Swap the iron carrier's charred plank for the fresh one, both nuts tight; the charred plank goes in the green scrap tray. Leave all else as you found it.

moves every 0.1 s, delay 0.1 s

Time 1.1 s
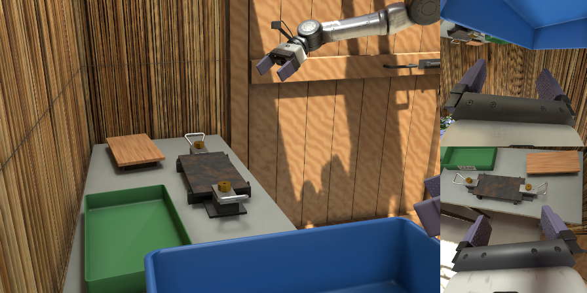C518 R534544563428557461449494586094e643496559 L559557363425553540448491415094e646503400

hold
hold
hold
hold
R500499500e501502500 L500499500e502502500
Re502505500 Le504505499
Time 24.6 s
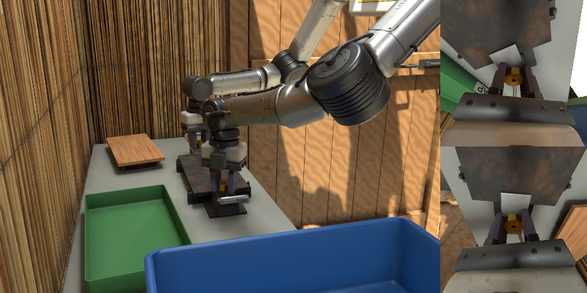C518 R480599553500600500425500433029e552543589 L499599471500600500599500486029e550530411

R499500501500436501500 L500500500501441500500
R499500501500436501500 L501500500501441500500
R499500501500436501500 L501500500501440500500
R499500501500436501500 L501500500501440500500
R499500501500436501500 L501500500501441500500
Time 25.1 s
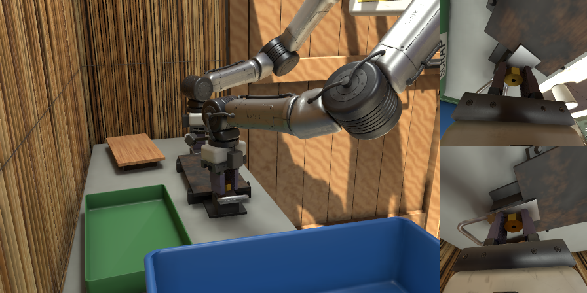C518 R480599553500600500528500404029e545533598 L499599471500600500560500580029e557537416

R499500501500437500500 L501500500501441500500
R499500501500437500500 L501500500500441500500e514513512
R499500500500436500500 L501500500501440500500
R499500500500436500500 L501500500501441500500
R499500500500436500500 L501500500501441500500
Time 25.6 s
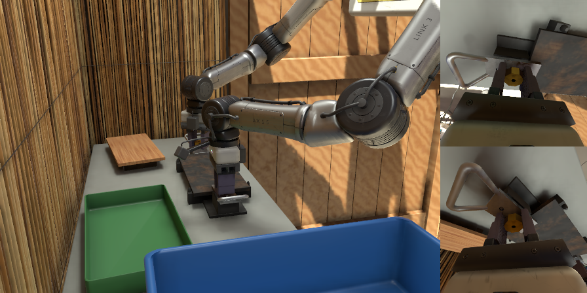C518 R480599553500600500599500483029e539526603 L499599471500600500460500592029e565544423

R499500500500436500500 L501500500501440500500
R499500500500437500500 L501500500501440500500e515510521
R499500500500437500500 L501500500500441500500
R499500500500436500500 L500500500500441500500
R500500500500439500500 L500500500501444500500
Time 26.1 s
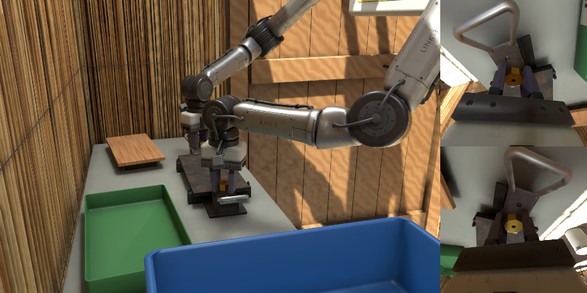C518 R480599553500600500558500582029e534519604 L499599471500600500401500510029e572549435

R500500501500455500500 L500500500500461500500
R500500501500474500510 L500500500500481500510e504502506
R500500501500490500508 L500500500500494500508
hold
R500500500500503500500 L500500500500503500500
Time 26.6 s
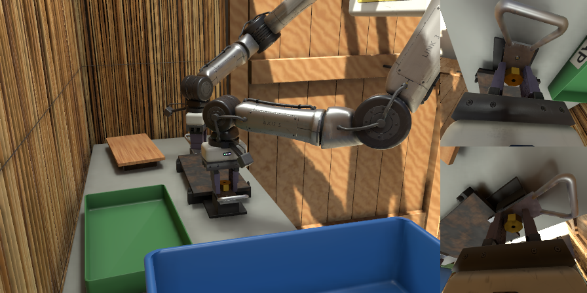C518 R480599553500600500517500599039e532517605 L499599471500600500404500473039e574550439

R500500499500509500500 L500500500500509501500
R500500499500528500500 L500500500500529501500
R500500500500549500500 L500500500500549500500
R500500500500560500500 L500500500500561500500e484491473
R500500500500563500500 L499500500500563500500
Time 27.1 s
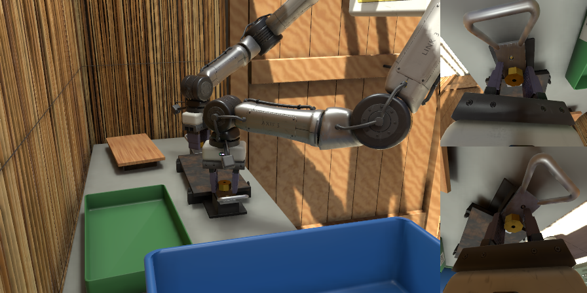C518 R480599553500600500570500572037e534520604 L499599471499600500406499533037e571548431

R500500500500563500500 L500500500500563500500
R501501500500563500500 L500500500500562499500
R500500500500563500500 L500499500500562500500
R500500500500563500500 L500500499500563500500e482486479
R500500499500563500500 L500500500500563500500
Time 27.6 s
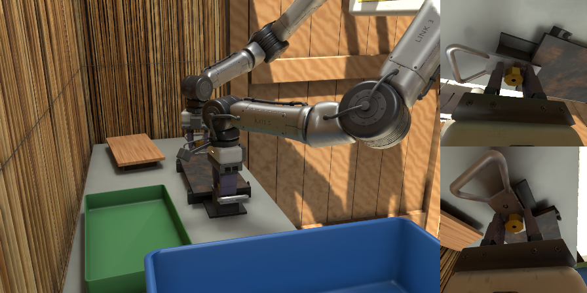C518 R480599553500600500595500468037e540527602 L499599471499600500489500599037e563542420

R500501500500563500500 L500500499500563500500
R500500500500563500500 L500500500500563500500
R500500500500563500500 L500500500500563500500
R500500500500562500500 L500500500500562500500
R500500500500563500500 L500499500500562500500
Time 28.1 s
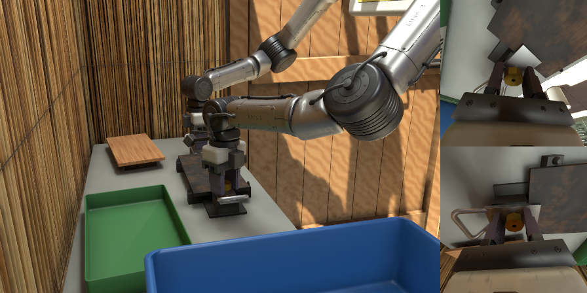C518 R480599553500600500512500401037e546535597 L499599471499600500585500553037e555534413

R500500500500563500500e512515486 L500499501500563500500
R500500500500563500500 L500500501500563500500
R500500500500563500500 L500500500499563500500
R501501499500563500500 L500500499499563500500e484482495
R500500499500563500500 L500500499500563500500
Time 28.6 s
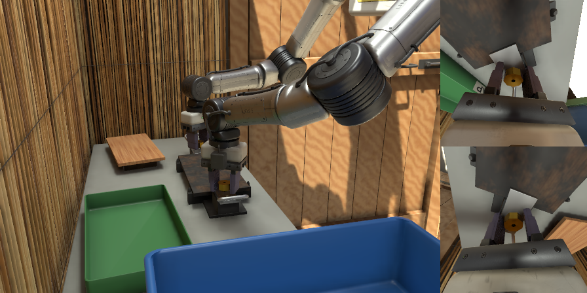C518 R480599553500600499415500447037e553543588 L499599471500600500584500446037e547526410

R499500500500562500500 L499500499500563500500
R500500500500562500500 L500499500500563500500
R501501500501563500500e511514469 L500499501500563500500
R500500500501563500500 L500500501500563500500
R499500500500559500463 L500500500500559500463
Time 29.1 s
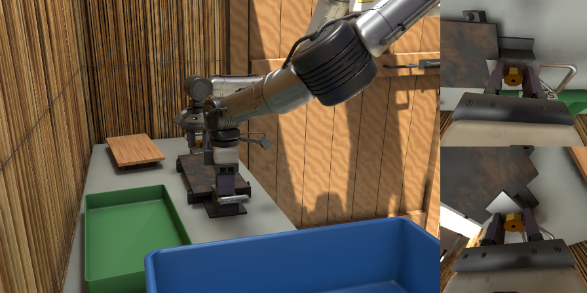C518 R480599553500600500415500553037e559551572 L499599471500600500488500401037e541518409

R500500500500541500500 L500500500500541500500
R501500499500520500500 L501500500500520500500
L500500501500507500500
R499500501500501500500
hold
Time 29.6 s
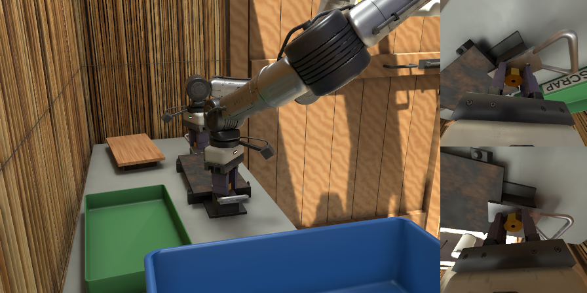C518 R480599553500600500442500581029e561553565 L499599471500600500451500413030e539516410

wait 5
L499499501
hold
hold
R499500501500475500500e496495519 L499499501500475500500
R499500500500450500500 L499499501500450500500
R499500501500437500500 L499499501500438500500e509512500
R499500500501436500500 L499499501500437500500
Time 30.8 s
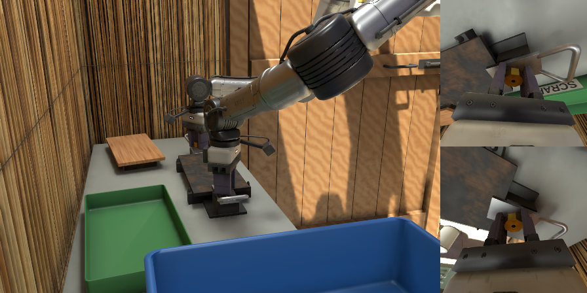C518 R480599553500600500413500549029e559550575 L499599471500600500493500400029e541519410

R499500500500436500500 L499499501501437500500
R499500500500436500500 L499499500501437500500
R499500500500436501500e486481531 L499499500501437500500
R499500500500437501500 L499499500501437500500
R499500500500436500500 L499499500501437500500
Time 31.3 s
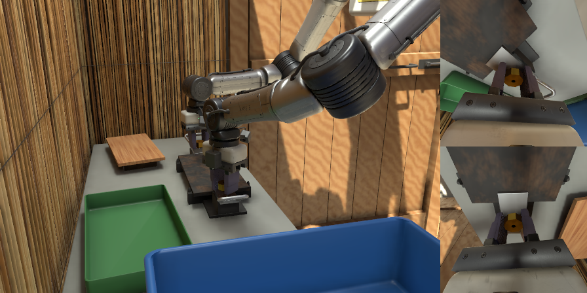C518 R480599553500600500418500442029e552542590 L499599471500600500587500451029e548527411

R499500500500436500500 L499499500501437500500e512514504
R499500501500436501500 L500499499501436500500
R500500501500437501500 L500499499501437500500
R500500501500437500500 L500499500500437500500
R500500501500436500500 L500499500500437500500
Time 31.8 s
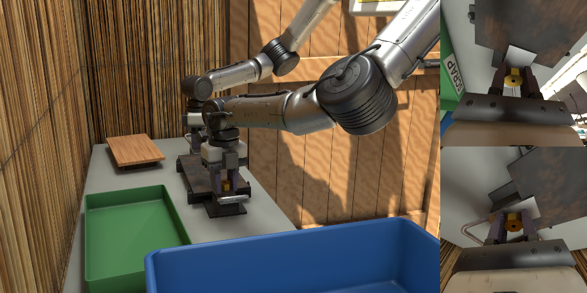C518 R480599553500600500517500401029e545533598 L499599471500600500582500557029e555535414

R500500501500437500500 L501499500501437500500
R500500501500436500500 L501499500500437500500e516514511
R499500501500436500500 L501499500500437500500
R499500501500437500500 L501499501501437500500
R499500501500437501500 L501499501501437500500
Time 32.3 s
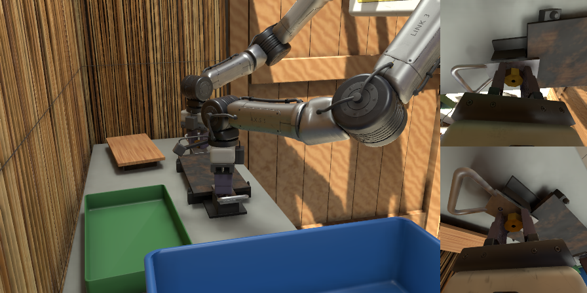C518 R480598553500600500596500473029e539525603 L499599471500600500483500599029e563543422

R499500501500437500500 L501499501501438500500
R499500501500436500500 L501499502501438500500e516511520
R499500501500436501500 L501499502501437500500
R499500501500437500500 L500499502501437500500
R499500501500440500500 L500499502501440500500
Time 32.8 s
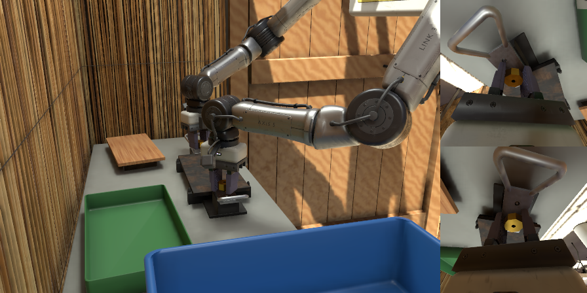C518 R480598553500600500566500575029e533519605 L499599471500600500404500527029e571548433

R499500501500456500500 L500499502500457500500e509504518
R499500501500474500510 L500499502500475500510
R499500501500489500508 L499499502501490501508
R499500501500498500500 L499499502500498501500
R499500500500503500500 L499499502500503500500
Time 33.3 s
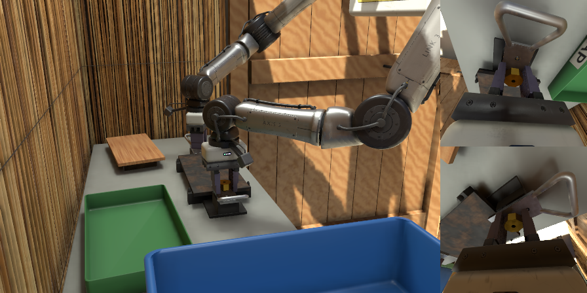C518 R480598553500600500517500599039e532517605 L499599471500600500404500473031e574550438

R500500500500509500500 L500500501500509500500
R500500499500528500500 L500500500500529500500
R501500499500549500500 L501500500500550500500
R500500500500560500500 L500500499500561500500e485492473
R500500500500563500500 L500500499500563500500
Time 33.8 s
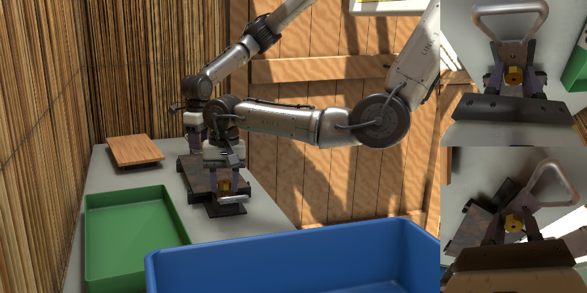C518 R480598553500600500561500579037e534520605 L499599471500600500403500522037e570548431

R500500500500563500500 L499500500500563500500
R500500500500563500500 L500500500500563500500
R500500500500563500500 L500500500500563500500e482486478
R500501500500563500500 L500500500500563500500
R500501499500563500500 L499500500500562500500
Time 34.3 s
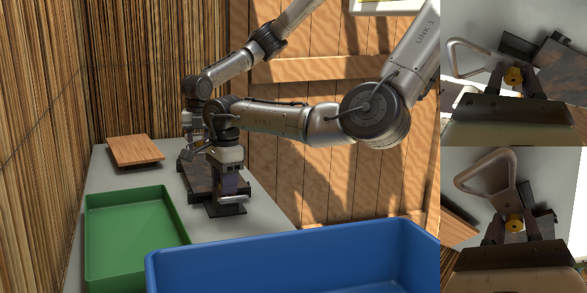C518 R480598553500600500598500479037e539526602 L499599471499600500479500598037e562541420

R500500501500563500500 L500500500500562499500
R500500500500563500500 L501500500500562499500
R500500500500563500500 L500499500500563500500
R500500499500563500500 L500499500500563500500
R500500500500563500500 L500500499500563500500e483482490
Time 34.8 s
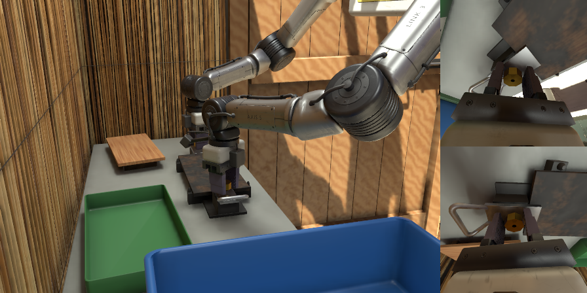C518 R480598553500600500523500403037e546534598 L499599471500600500579500562037e554534413

R500500500500563500500 L500500500500563500500
R500500500500563500500 L499500500500563500500
R501500500500563500500e512516483 L500500501500563500500
R500500500500563500500 L500500500500563500500
R499500500500562500500 L500499500500563500500
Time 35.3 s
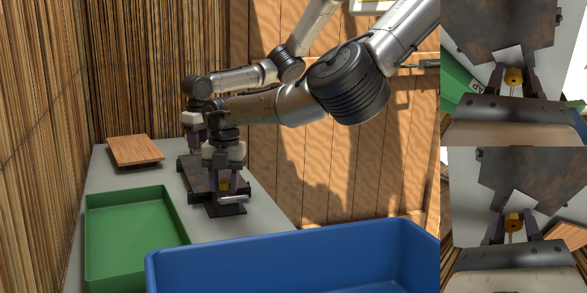C518 R480598553500600500422500438037e553543589 L499599471500600500590500456037e546525410

R500501499500562500500 L500499499500563500500
R500500500500563500500 L500500500500563500500
R500500500500563500500 L500500500500563500500
R500500500500563500500e509513468 L500500500500563500500e487483501
R500500500501559500463 L500500500500559500463
